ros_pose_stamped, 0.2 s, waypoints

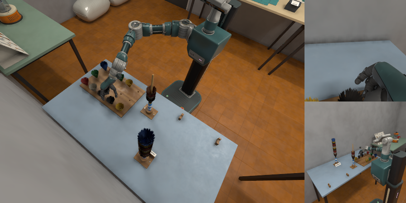R 732 -182 75, 20 41 -89, 91 -42 1, 45, tips 15 6 125, 15 87 126, 6 44 74, -10 40 66, -22 39 59. Base. Camera 904 331 898, -38 -32 -87, -72 69 6
pose: {position: {x: 0.7316, y: -0.1823, z: 0.0753}, orientation: {x: -0.820, y: -0.523, z: -0.197, w: 0.122}}
gripper: {position: 0.0445}
thumb: {thumb_x: 0.0148, thumb_y: 0.0060, thumb_z: 0.1249}
index: {index_x: 0.0151, index_y: 0.0874, index_z: 0.1257}
middle: {middle_x: 0.0061, middle_y: 0.0437, middle_z: 0.0743}
ring: {ring_x: -0.0097, ring_y: 0.0400, ring_z: 0.0658}
little: {little_x: -0.0217, little_y: 0.0393, little_z: 0.0590}
base: {forward: 0.0000, left: 0.0000, turn_left: 0.000}

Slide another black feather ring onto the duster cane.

pose: {position: {x: 0.7317, y: -0.1822, z: 0.0595}, orientation: {x: -0.820, y: -0.523, z: -0.197, w: 0.122}}
gripper: {position: 0.0432}
thumb: {thumb_x: 0.0147, thumb_y: 0.0061, thumb_z: 0.1249}
index: {index_x: 0.0143, index_y: 0.0872, index_z: 0.1257}
middle: {middle_x: 0.0062, middle_y: 0.0437, middle_z: 0.0738}
ring: {ring_x: -0.0097, ring_y: 0.0399, ring_z: 0.0658}
little: {little_x: -0.0213, little_y: 0.0394, little_z: 0.0581}
base: {forward: 0.0005, left: 0.0004, turn_left: -0.001}
